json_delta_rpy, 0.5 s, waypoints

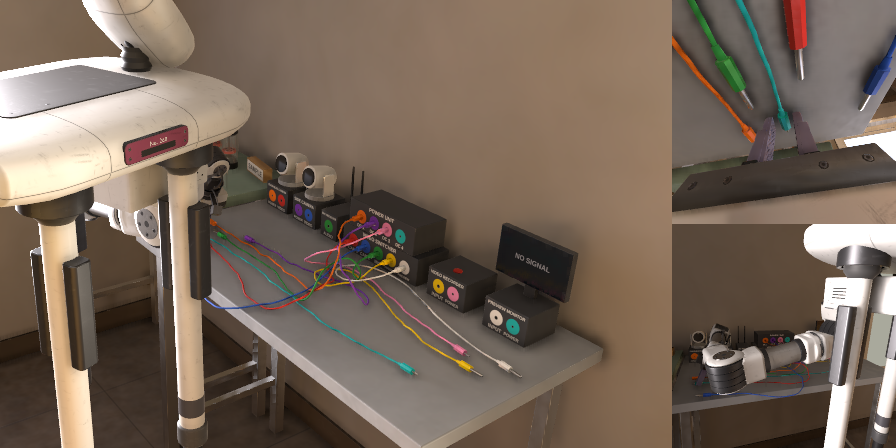R 688 305 868, 13 36 -92, -94 34 0, 26. Base. Camera -817 -965 1729, 80 45 -40, 51 -86 6

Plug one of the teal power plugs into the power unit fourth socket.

{"arm": {"position": {"x": 0.1, "y": 0.0, "z": 0.1}, "rotation": {"roll": 0.0, "pitch": -0.1, "yaw": 0.1}, "grip": 0.00}, "base": {"forward": 0.2, "left": -0.1, "turn_left": 0.0}}
